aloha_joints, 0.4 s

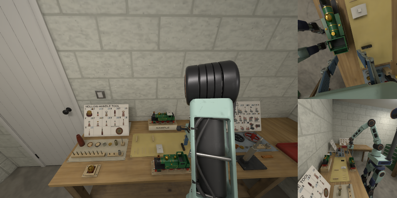R joints -5 26 -28 119 18 39 54, 424 -141 156, 1 -1 -100, 100 0 1, 74. Torso joints 453. Base. Camera 10 132 761, 88 -3 -48, -3 -100 0
[-0.081, 0.445, -0.494, 2.074, 0.321, 0.684, 0.947, 0.54, 0.453, 0.000, 0.000, 0.000]

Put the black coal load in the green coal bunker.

[-0.021, 0.626, -0.448, 1.831, 0.367, 0.761, 0.938, 0.54, 0.453, 0.000, 0.000, 0.000]
